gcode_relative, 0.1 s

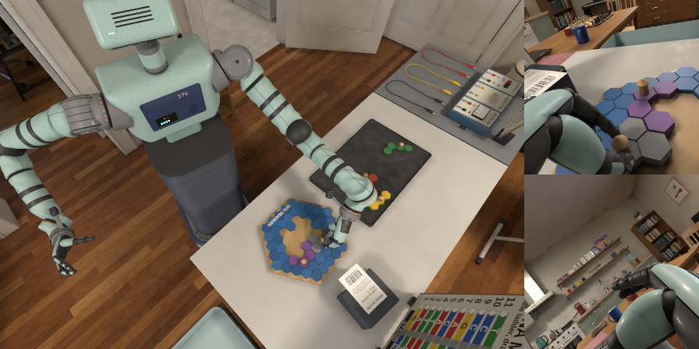R 336 -422 147, 58 80 13, 77 -59 22, 81, tips 13 -10 103, 18 89 104, 3 90 105. L 625 238 39, -23 -42 -88, -86 50 -1, 11, tips 13 -23 104, 13 -56 106, 5 -37 61. Base. Camera 795 -47 930, -47 22 -85, 48 87 -4

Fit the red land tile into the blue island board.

T2 G91 G1 X0.5 Y0.6 Z1.4 A0.0 B0.0 C0.0 S13.6
T2 M100 (thumb) 0.0 1.9 0.0
T2 M100 (index) 0.9 -3.8 0.0
